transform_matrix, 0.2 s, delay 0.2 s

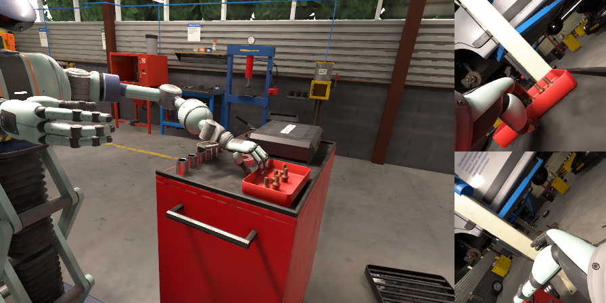R 573 -138 1249, 52 86 -3, 85 -52 -5, 96, tips 15 -12 123, 21 106 124, 4 106 125, -13 107 122. L 739 322 1006, 55 6 -83, -83 17 -53, 26, tips 15 -26 124, 21 -67 126, 4 -67 125, -12 -67 122. Camera 952 -461 1343, -36 88 -32, 92 40 6
right matrix: 0.059 0.854 0.517 0.573 -0.003 -0.518 0.855 -0.138 0.998 -0.052 -0.028 1.249; gripper: 0.096; thumb: 0.015 -0.012 0.123; index: 0.021 0.106 0.124; middle: 0.004 0.106 0.125; ring: -0.013 0.107 0.122
left matrix: -0.105 -0.830 0.547 0.739 -0.984 0.165 0.063 0.322 -0.142 -0.532 -0.835 1.006; gripper: 0.026; thumb: 0.015 -0.026 0.124; index: 0.021 -0.067 0.126; middle: 0.004 -0.067 0.125; ring: -0.012 -0.067 0.122

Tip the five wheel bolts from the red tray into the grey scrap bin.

left matrix: -0.105 -0.831 0.547 0.739 -0.984 0.166 0.063 0.323 -0.143 -0.532 -0.835 1.001; gripper: 0.016; thumb: 0.015 -0.031 0.124; index: 0.021 -0.062 0.125; middle: 0.004 -0.063 0.124; ring: -0.012 -0.062 0.122
